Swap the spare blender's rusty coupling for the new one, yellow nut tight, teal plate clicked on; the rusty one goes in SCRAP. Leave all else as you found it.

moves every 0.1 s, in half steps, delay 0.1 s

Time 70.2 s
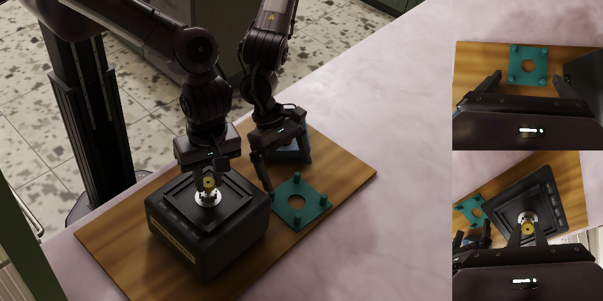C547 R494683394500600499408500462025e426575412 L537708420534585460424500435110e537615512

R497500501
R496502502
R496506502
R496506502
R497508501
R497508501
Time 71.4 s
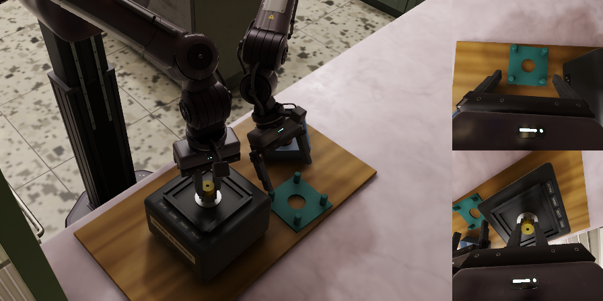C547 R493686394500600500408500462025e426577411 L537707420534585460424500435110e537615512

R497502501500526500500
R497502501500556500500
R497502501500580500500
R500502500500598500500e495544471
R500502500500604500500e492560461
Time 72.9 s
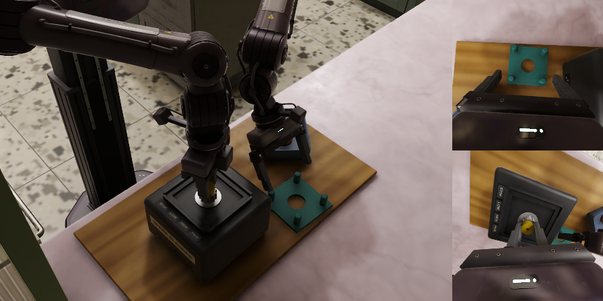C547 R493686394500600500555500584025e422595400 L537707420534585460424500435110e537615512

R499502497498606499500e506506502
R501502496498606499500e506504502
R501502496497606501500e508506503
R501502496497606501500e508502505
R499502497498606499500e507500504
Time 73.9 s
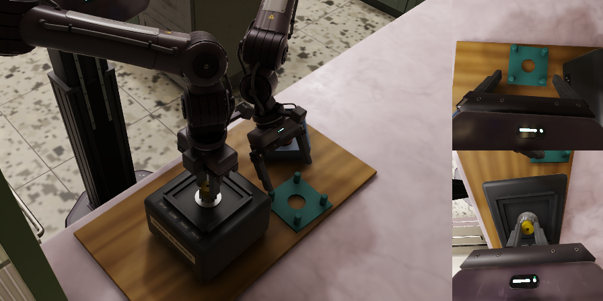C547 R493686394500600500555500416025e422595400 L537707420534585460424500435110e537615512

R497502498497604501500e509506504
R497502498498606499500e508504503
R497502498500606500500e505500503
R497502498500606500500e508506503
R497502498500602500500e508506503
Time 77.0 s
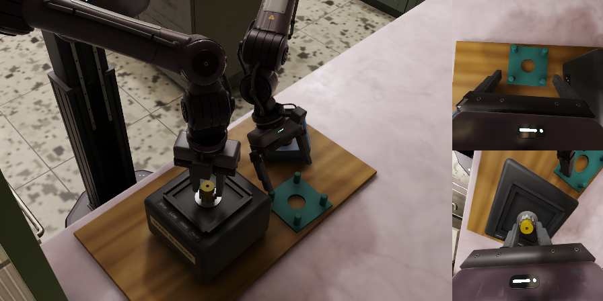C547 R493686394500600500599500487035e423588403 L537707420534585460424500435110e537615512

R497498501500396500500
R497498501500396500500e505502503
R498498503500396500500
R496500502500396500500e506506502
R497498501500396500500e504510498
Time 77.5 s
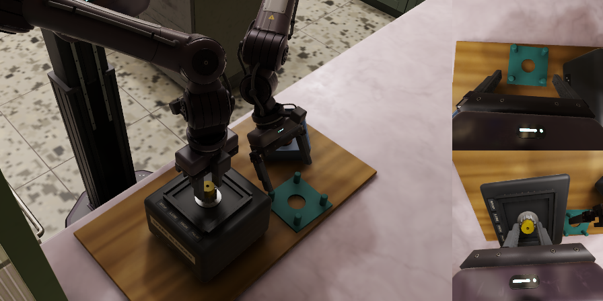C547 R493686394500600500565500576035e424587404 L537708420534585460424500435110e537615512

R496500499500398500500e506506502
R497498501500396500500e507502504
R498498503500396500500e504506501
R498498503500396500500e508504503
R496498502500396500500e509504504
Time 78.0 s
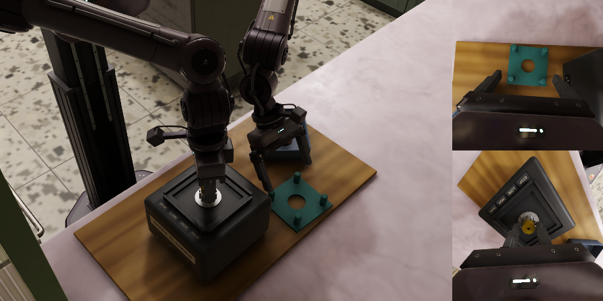C547 R493686394500600499472500596035e423587403 L537707420534585460424500435110e537615512

R497498501500396500500e509508501
R497498501500396500500
R497500501500400500500
R496498502500418500500
R498498503500442500465
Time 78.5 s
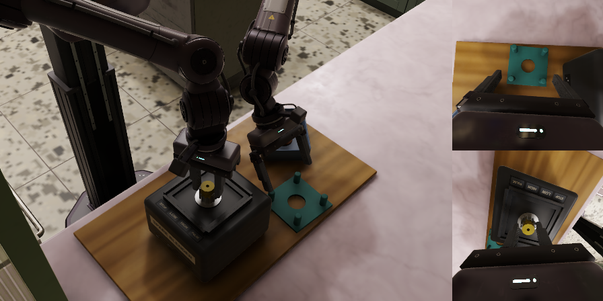C547 R493686394500600500403500523035e424584405 L537708420534585460424500435110e537615512

R499498502500468500500
R497498501500488500500
hold
hold
hold
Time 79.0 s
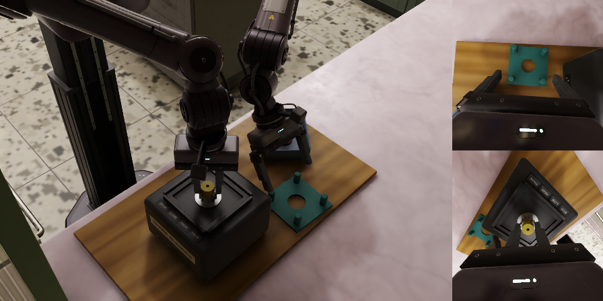C547 R493686394500600500400500502025e424583406 L537708420534585460424500435110e537615512

hold
hold
hold
R499498502500526500500
R499498502500556500500
R499498502500580500500
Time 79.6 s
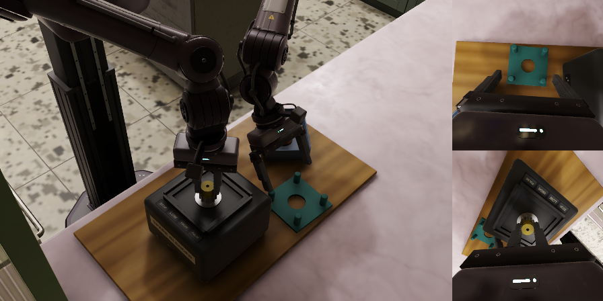C547 R493686394500600500401500516025e424584405 L537708420534585460424500435110e537615512

R499498502498596499500
R500498500498604499500
R500498500500606500500
R500498500498606499500
R502498501498604499500
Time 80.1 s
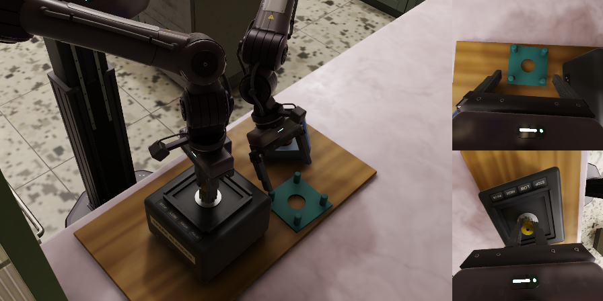C547 R493686394499600500462500593025e422592401 L537707420534585460424500435110e537615512

R503498499498604499500
R501498498498604499500e507514500
R501498498498606499500e507500504
R502498497498606499500e507500504
R502498497498604499500e509504504
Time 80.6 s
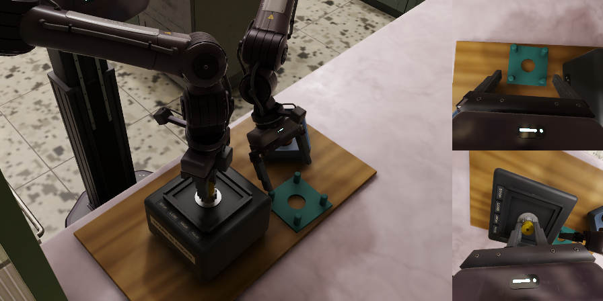C547 R493686394499600501556500583025e422595400 L537707420534585460424500435110e537615512

R502498497498604499500e508506503
R501500496498606499500e507498504
R501500496497606501500
R501500496497606501500e508506503
R499500494497604501500e507500504
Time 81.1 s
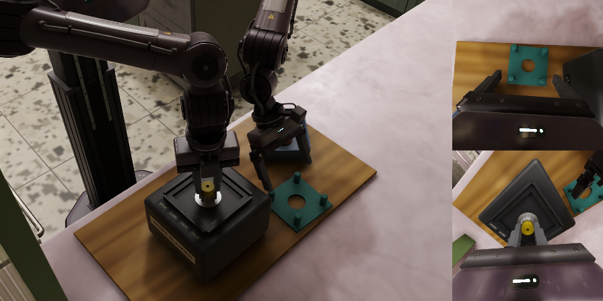C547 R493686395500600501600500508025e422595399 L537707421534585460424500435110e537615512

R499500494497604501500e508500505
R499500494497606501500e508500505
R498500496497606501500e509504504
R498500496499606502500e508500505
R496500495499604502500e508500505
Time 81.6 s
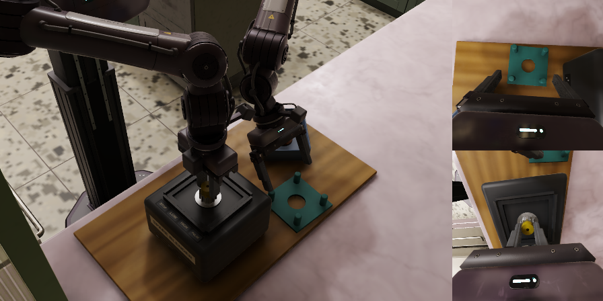C547 R494686394500600500561500421025e422595399 L537707420534585460424500435110e537615512

R495500497499604502500e508500505
R495500497499606502500
R497500498500606500500e508506503
R497500498500604500500e508498505
R496500499500604500500e508504503
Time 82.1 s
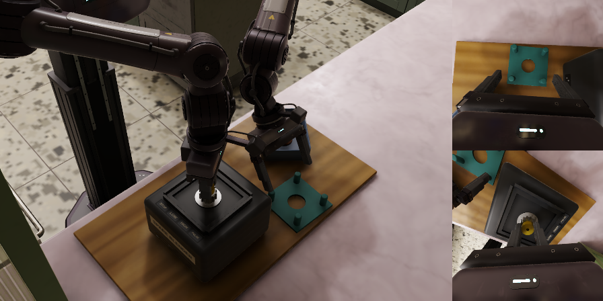C547 R494686394500600500467500406025e422595399 L537708420534585460424500435110e537615512

R496500499500604500500
R496500499500600500500
R497500501500582500500e506518499
R497500501500560500510
R497500501500534500500e506520499
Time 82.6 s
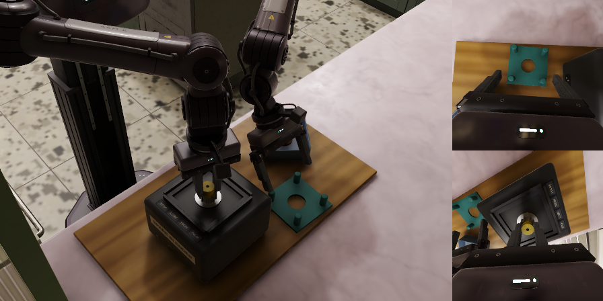C547 R493686394500600500405500469025e421599398 L537708420534585460424500435110e537615512

hold
R497500501500502500500
hold
hold
hold
hold
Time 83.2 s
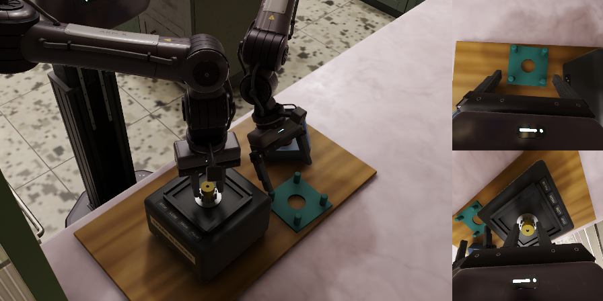C547 R493686394500600500403500474035e421600398 L537708420534585460424500435110e537615512

hold
hold
R499498502498474499500e509486508
R498498503500444500500
R498498503500420500500
R496498502500404500500e511478512
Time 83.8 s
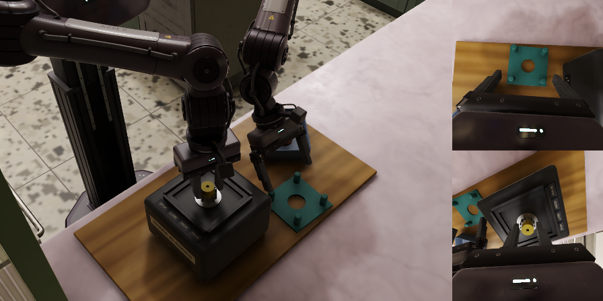C547 R494686394500600500419500441035e422597399 L537708420534585460424500435110e537615512

R496498502500398500500
R499498502500396500500
R497500501500396500500
R496500502500396500500
R496498502500396500500
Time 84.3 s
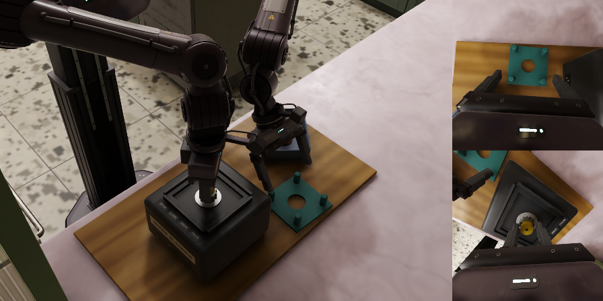C547 R493686394500600500495500400035e422592401 L537708420534585460424500435110e537615512

R498498503500396500500
R499498502500396500500
R497498501500396500500e510498507
R497498501500396500500e507510500
R496500502500396500500
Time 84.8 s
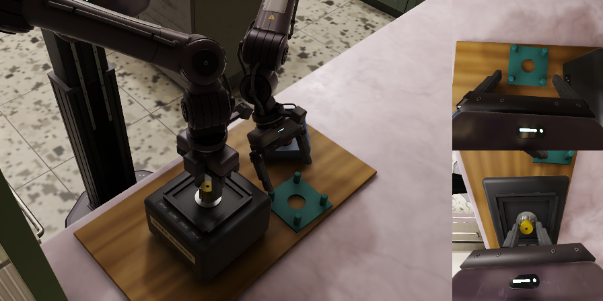C547 R493686394499600500586500449035e423588403 L537707420534585460424500435110e537615512

R499498502500396500500e507502504
R498498503500396500500e506510499
R496500502500396500500
R497498501500396500500e507502504
R497498501500396500500e507512500
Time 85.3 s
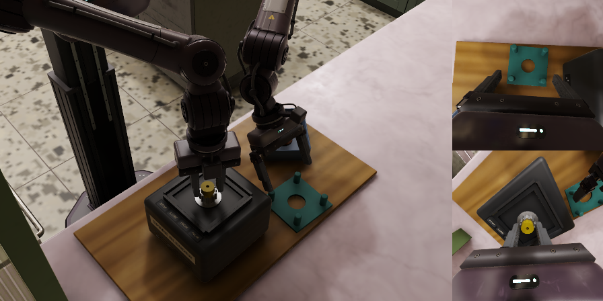C547 R494686394500600500590501545035e424587403 L537708420534585460424500435110e537615512

R496500502500396500500
R499498502500396500500e505502503
R498498503500396500500e506510499
R496500502500396500500
R497498501500396500500e507502504
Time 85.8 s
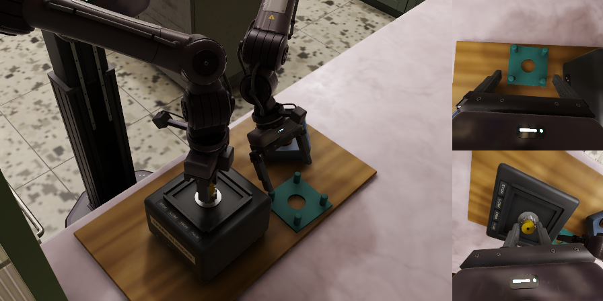C547 R493686394500600500512500599035e423587403 L537707420534585460424500435110e537615512

R497498501500396500500e506512499
R497500501500396500500
R497498501500396500500e508504503
R496498502500396500500e507510500
R496498502502396501500
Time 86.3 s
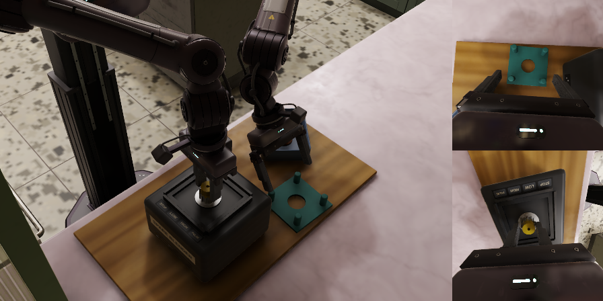C547 R493686394500600499430500571035e423587403 L537708420534585460424500435110e537615512

R499498502500400500500
R498498503500418500500
R496498502500442500465
R497498501500468500500
R497498501500488500500
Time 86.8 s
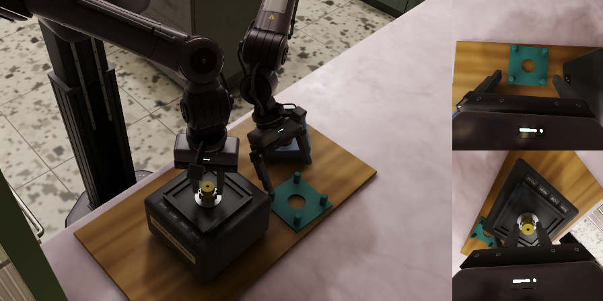C547 R493686394500600500400500503031e424583406 L537708420534585460424500435110e537615512

hold
hold
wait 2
R499500502500526500500
R499500502500556500500
R499500502500580500500
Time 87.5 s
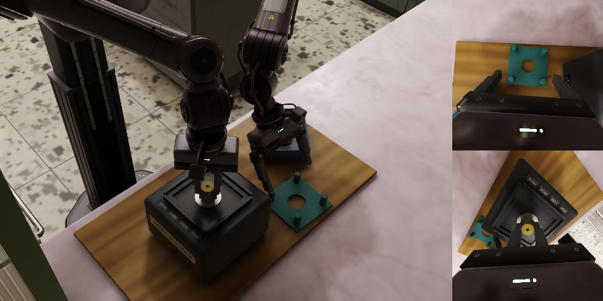C547 R493686394500600500400500510025e424584406 L537707420534585460424500435110e537615512

R499500502498596499500
R499500502498604499500
R500500500498606499500
R502500501498606499500
R502500501498606499500
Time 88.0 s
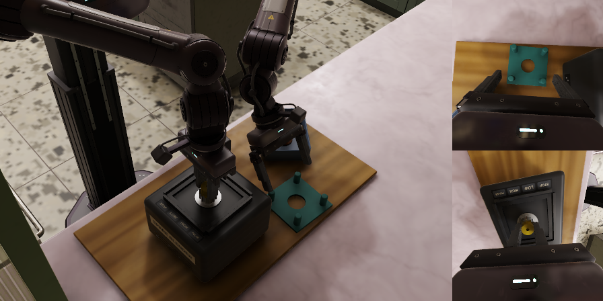C547 R493686394499600500453500588025e422592401 L537707420534585460424500435110e537615512

R503500499498606499500
R501500498498606499500e506514499
R501500498498606499500e507498504
R502500497498606499500
R502500497498604499500e508504503
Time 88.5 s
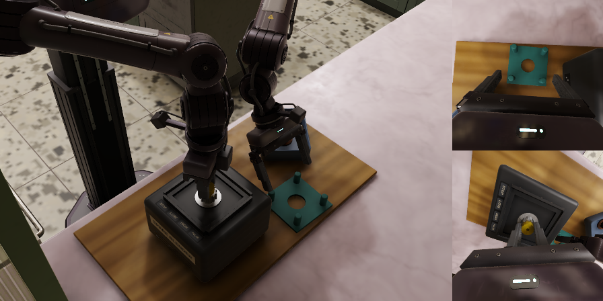C547 R493686394500600501539500592025e422595400 L537707420534585460424500435110e537615512

R502500497497604501500
R501500496497606501500e507500504
R501500496497606501500e508498505
R501500496497606501500e508500505
R499500494497606501500e510498507
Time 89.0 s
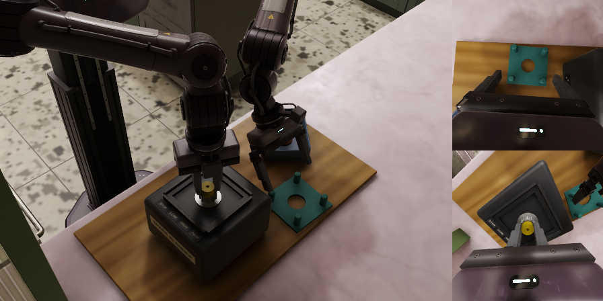C547 R493686395500600501600500509025e422595399 L537707421534585460424500435110e537615512

R499500494497606501500
R499500494499606502500e509506504
R498500496499606502500e508500505
R496500495499606502500e510498507
R496500495499606502500e508500505
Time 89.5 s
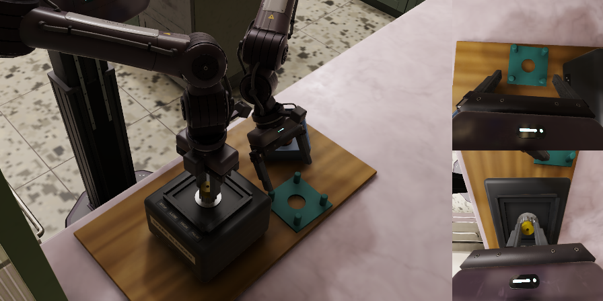C547 R494686394500600500562500421025e422595399 L537707420534585460424500435110e537615512

R495500497499606502500e508500505
R495500497499606502500
R495500497499604502500e509508504
R496500499500604500500e508498505
R496500499500606500500e509504504
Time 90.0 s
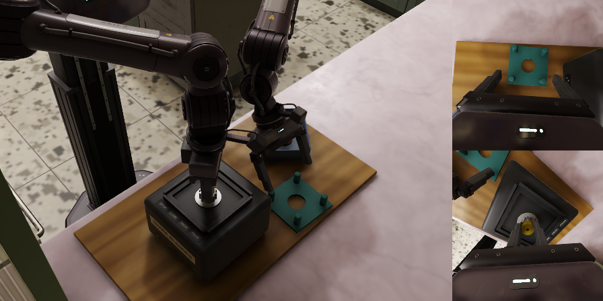C547 R494686394500600500468500405025e422595399 L537708420534585460424500435110e537615512

R496500499500606500500
R496500499500600500500e507524497
R497500501500582500500
R497500501500560500510
R497500501500534500500
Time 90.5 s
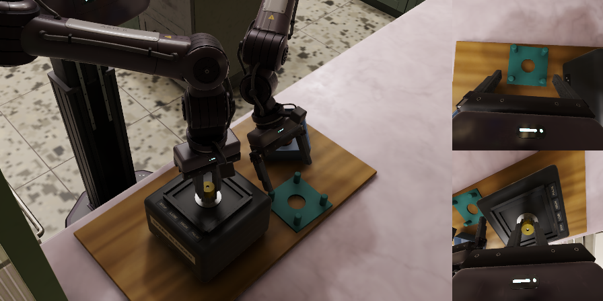C547 R493686394500600500406500465025e422599398 L537708420534585460424500435110e537615512

R497500501500512500500e507518500
R497500501500502500500
hold
hold
hold
